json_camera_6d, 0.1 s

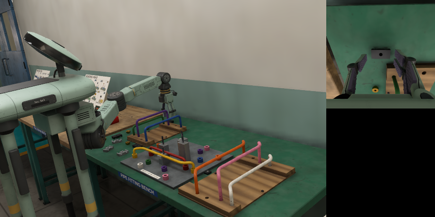R 34 45 2105, 13 95 27, 61 14 -78, 71. Base. Camera 652, -13 -95 -27
{"arm": {"position": [0.034, 0.045, 2.105], "rotation": [0.785, -0.268, 0.559, 0.606, 0.137, -0.784], "gripper": 0.071}, "base": [0.000, 0.000, 0.000]}

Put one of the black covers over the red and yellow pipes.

{"arm": {"position": [0.036, 0.057, 2.109], "rotation": [0.784, -0.268, 0.560, 0.606, 0.137, -0.784], "gripper": 0.071}, "base": [0.000, 0.000, 0.000]}
